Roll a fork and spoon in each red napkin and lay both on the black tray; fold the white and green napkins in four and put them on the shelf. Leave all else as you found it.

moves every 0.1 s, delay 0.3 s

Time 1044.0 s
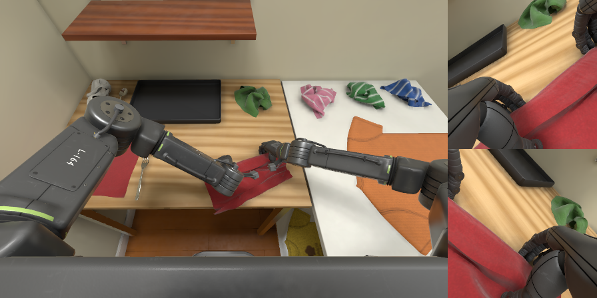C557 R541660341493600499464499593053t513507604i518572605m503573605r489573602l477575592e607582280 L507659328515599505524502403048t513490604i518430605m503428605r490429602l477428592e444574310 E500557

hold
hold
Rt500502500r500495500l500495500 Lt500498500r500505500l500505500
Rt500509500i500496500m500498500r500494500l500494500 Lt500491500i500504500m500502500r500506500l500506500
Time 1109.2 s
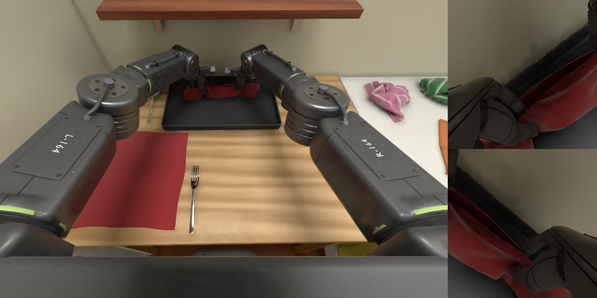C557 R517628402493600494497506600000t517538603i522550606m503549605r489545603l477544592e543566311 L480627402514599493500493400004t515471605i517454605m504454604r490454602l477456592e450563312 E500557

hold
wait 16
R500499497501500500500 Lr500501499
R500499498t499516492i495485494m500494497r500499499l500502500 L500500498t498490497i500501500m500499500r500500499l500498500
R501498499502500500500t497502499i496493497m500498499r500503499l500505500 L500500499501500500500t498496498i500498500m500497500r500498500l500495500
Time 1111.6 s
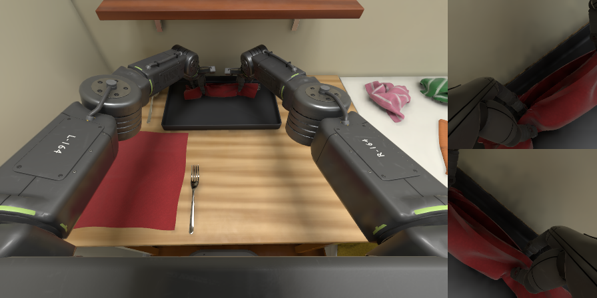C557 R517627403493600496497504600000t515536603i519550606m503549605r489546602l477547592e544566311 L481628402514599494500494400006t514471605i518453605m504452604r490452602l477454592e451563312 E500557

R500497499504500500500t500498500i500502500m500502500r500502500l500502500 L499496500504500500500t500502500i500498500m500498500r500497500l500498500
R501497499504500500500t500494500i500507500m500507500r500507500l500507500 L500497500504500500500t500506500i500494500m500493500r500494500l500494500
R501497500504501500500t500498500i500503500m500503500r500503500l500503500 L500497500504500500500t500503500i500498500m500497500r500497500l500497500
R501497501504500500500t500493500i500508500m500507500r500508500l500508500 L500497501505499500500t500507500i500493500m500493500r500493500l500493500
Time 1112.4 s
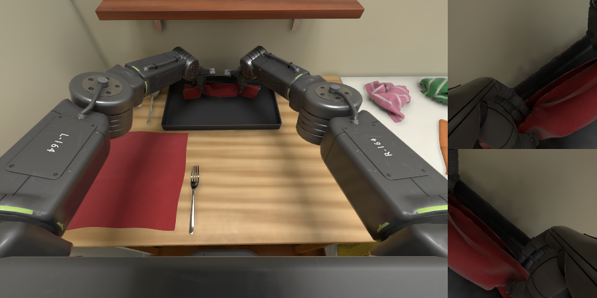C557 R517626405493600505497495600028t512519604i518560605m503560605r489561602l477562592e549566311 L480627404514599504501504400030t512482604i518440605m503440605r489439602l477438592e447562312 E500557

R501497503505500500500m500502500 L500497504505500500500r500498500
R500497504506500500500t500497500i500502500m500502500r500502500 L500497505506500500500r500498500l500498500
R501497505506500500500i500502500m500502500r500502500l500502499 L499497506506500500500t501501500i500498500m500499500
R500497506507500500500 L500497506507500500500i500499500m500499500r500499500
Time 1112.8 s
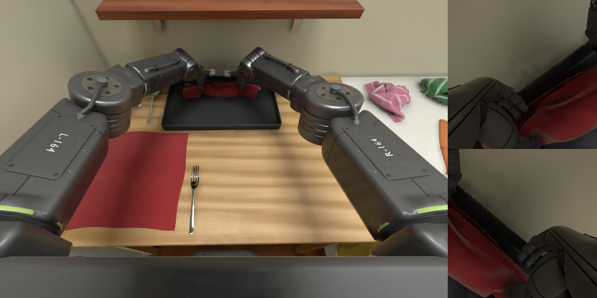C557 R517626407493599510497489599035t512516604i518564605m503564605r489564602l477566592e549566311 L480626407514599509501509400037t512485604i518436605m503436605r489435602l477434592e447562312 E500557

R500497506507500500500 L500497505506500500500
R501496504506500500500 L500496504506500500500
R501495502505500500500 L500495502505500500500
R501492499505500500500 L500492499505500500500
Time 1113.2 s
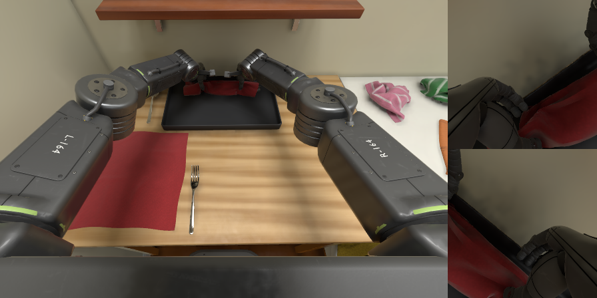C557 R517625410493598518497482598039t512514604i518565605m503566605r489566602l477568591e546567311 L480625410514598517501517401039t513486604i518435605m503435605r489434602l476433592e449564312 E500557

R501489495505500500500e522491503 L500489495505500500500
R500485492504500501500e528486503 L499486492504500500500
R501482489503500501500 L500482490504500500500
R501481488503500501500 L500481489e480486500
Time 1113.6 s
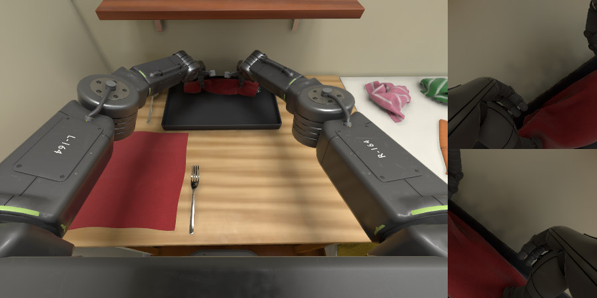C557 R517623412493597524497476597039t512514604i518565605m503566605r489566602l477568591e549567311 L480623411514596522501523403039t513486604i518435605m503435605r489434602l476433592e447562312 E500557

R501481487502500500500t501499500 L500481488502500500500t500501500i500499500m500499500r500499500l500499500
R502483484 L499482484
R503483479t500498500i500502500m500502500r500502500l500501500 L497483478500500500500t500502500i500498500m500498500r500498500l500498500
R506485470498500500500t500498500 L494484469499500500500
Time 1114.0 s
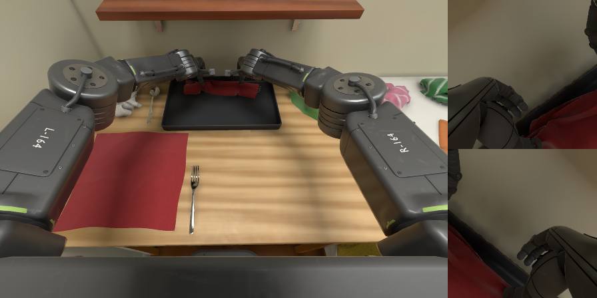C557 R517618410493596527498472596039t512514604i518565605m503566605r489566602l477568591e557562312 L480618409514596526501526403039t513486604i518435605m503435605r489434602l476433592e441557313 E500557

R508485462497500500500t500497500i500503500m500502500r500502500l500502500 L493485462497500500500t500503500i500498500m500498500r500498500l501497500
R511486456497500500500m500502500r500502500l500502500e539484492 L491485456i500498500r500498500
R511486453497500500500t500497500i500502500m500502500r500502500l500503500 L489486453496500500500t500503500i500498500m500498500r500498500l500498499
R512487453496500500500i500502500m500502500r500502500 L488487453496500500500i500498500m500498500r500498500e465482485
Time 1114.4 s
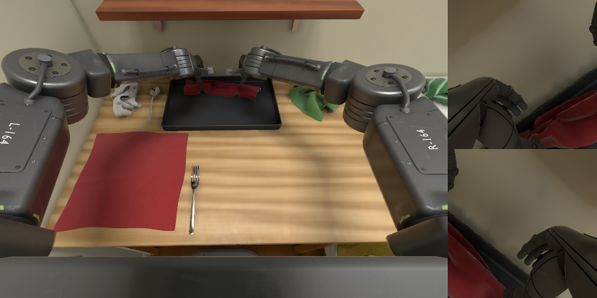C557 R519612400493596527498473596043t513512604i518567605m503567605r489568602l477569591e572556311 L479612400514596526501526403043t513488604i518433605m503432605r489432602l477430592e428550310 E500557

R511489456496499500500t500498500i500502500m500502500r500502500 L489489455496500500500t500502500i500498500m500498500r500498500l500498500e469486485
R510491463496499500500l500501500 L491491462496501500500e476487487
R508493470 L493493470
R505496481 L496496481
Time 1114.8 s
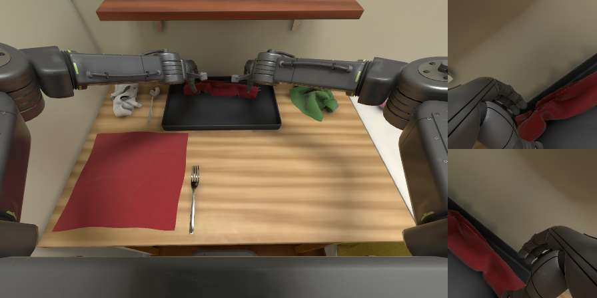C557 R523607385493597524498476597048t512509604i518570605m503570605r489570602l477572591e585551307 L475607385514596523501523403048t513491604i518430605m503430605r489430602l477428592e415544306 E500557

hold
hold
R500499499499500500500
R500499499
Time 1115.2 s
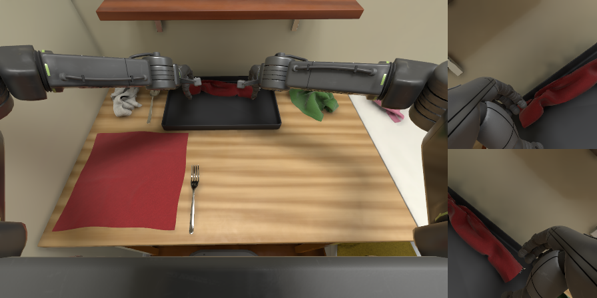C557 R525606377493597522497478597049t512508604i518570605m503570605r489571602l477573591e591550304 L473605377514597521501521402050t513492604i518430605m503430605r489429602l477427592e409542303 E500557

hold
hold
Lt500502501i499497501m500504499r500501500
Lt500508501i498491501m500515491r500513496l500503500
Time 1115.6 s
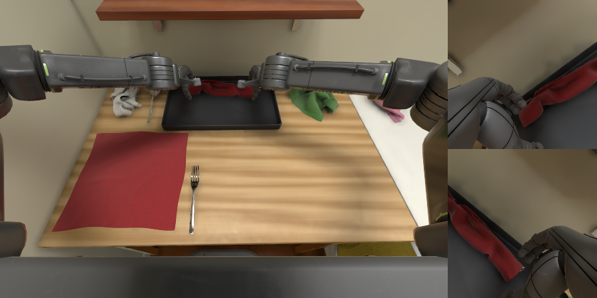C557 R525606377493598521497479598049t512508604i518570605m503570605r489571602l477573591e591550304 L473606377514597520501520402050t513492604i518430605m503430605r489429602l477427592e409542302 E500557

Lt500514500i496485500m501531474r501531482l503526495
Lt500515499i496486498m502528466r502533465l506540477
Lt500511498i497491498m502517468r503522459l505533462
Lm501505482l503515466
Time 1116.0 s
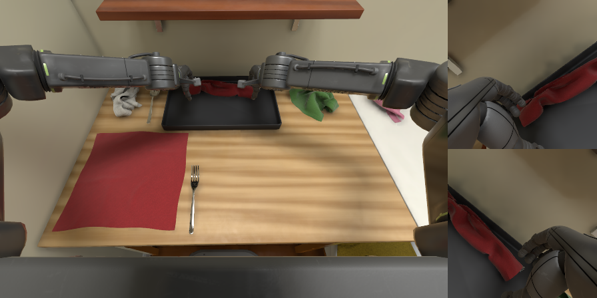C557 R525606377493598521497479598049t512508604i518570605m503570605r489571602l477573591e591550304 L473606377514597520501520402053t512499605i516420606m504447595r489444597l478435592e409542303 E500557

Lr500501488l500501480
Li500499500m500500497r500500497l500499494
L499500500t500499500i500501500l500499497
L497501503499502501500t500493502i500507502m500500498r500500499l500500498
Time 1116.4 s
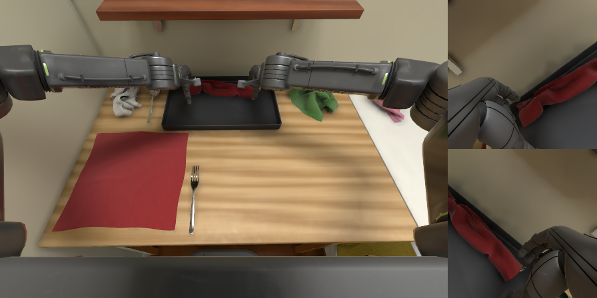C557 R525606377493598521497479598049t512508604i518570605m503570605r489571602l477573591e591550304 L473606377514597520500520402060t512510603i513411604m505464564r492466557l482468555e409542303 E500557

L494502506499506503500t501499501i500502501m500500499
L490502511499509505500t500498501m500500501l500500499
L488503514500512506500t500497500i500499499m500500501
L486505517500513507500t500495501i500502500
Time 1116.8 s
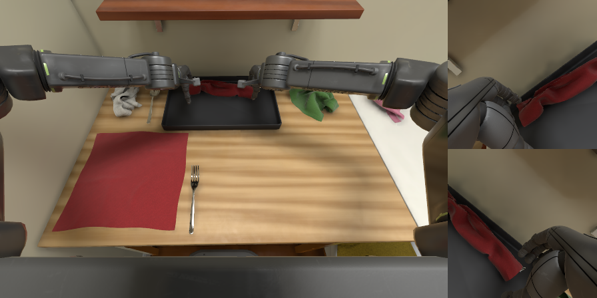C557 R525606377493598521497479598049t512508604i518570605m503570605r489571602l477573591e591550304 L472606378513597519498519402053t513507604i513418606m505464562r492466555l482468550e409542303 E500557

L485505518500515507500t500487502i500511502m500500498r500500498l500499498
L483505518500516508500t500498499i500500498m500500499r500500501l501500500
L482505518500517508500t500499496m500500501r500500501l500500501e507502504
L482505517501517508500t500501494m500500501r500500501e505509504
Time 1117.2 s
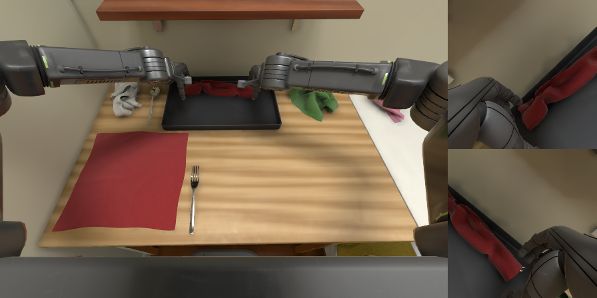C557 R525606377493598521497479598049t512508604i518570605m503570605r489571602l477573591e591550304 L468608383509598517484518403049t513503605i513421607m505464563r492466555l482467550e410541303 E500557

L482506515502518508500t500498493i500501493e503513503
L482506511503518508500t500496493e500514501
L482507506503517508500t500495493i500504494
R500499499 L483507502503517508500t500495494i500504494
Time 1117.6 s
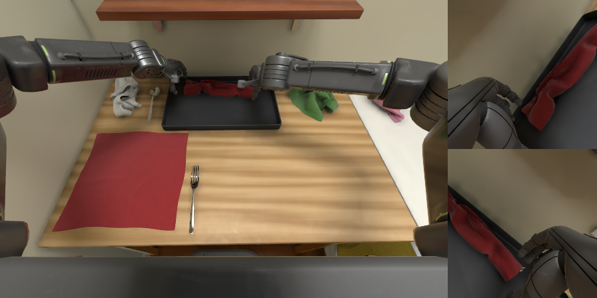C557 R525606377493598521497479598049t512508604i518570605m503570605r489571602l477573591e591550304 L461610390502599516460515410043t513498600i513421604m505464563r492466556l482467550e412542304 E500557

L483508499503517508500t500495495i500504494
L482508497503518508500i500504494
L480509497503519508500t500496498i500504496
L479509496504520509500i500502499
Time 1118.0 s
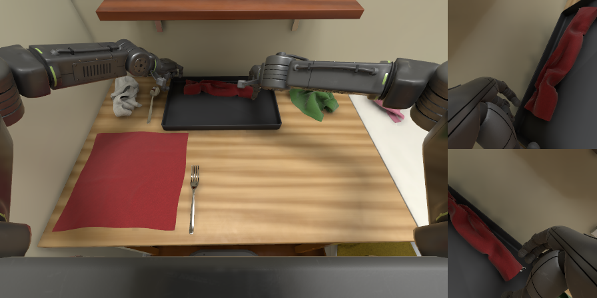C557 R525606377493598521497479598049t512508604i518570605m503570605r489571602l477573591e591550304 L455613392497598519441513420034t513492592i513428595m505464562r492466556l482467550e410547303 E500557

L479510496504521509500t500495499i500505499m500500499r500500499l501500499
L478510496505521508500t500498500i500502500m500499500r499500500l501500500
L479510496505520508500t500498500i500502499m499500500r499500500
L479510496506520507500t501493499i501507498m500500499r500500499l500500499
